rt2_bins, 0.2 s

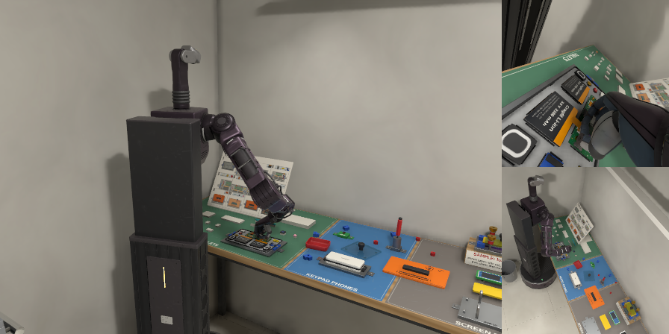R 169 -292 6, 0 0 -100, 34 94 0, 0, tips 15 34 89, 17 42 90, 6 37 56, -8 34 50, -18 34 45. Base. Camera -1352 -612 754, 94 23 -27, 24 -97 1

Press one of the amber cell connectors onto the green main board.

0 128 127 140 128 128 128 255 127 123 130 127 133 129 128 128 130 128 128 129 128 128 128 128 128 128
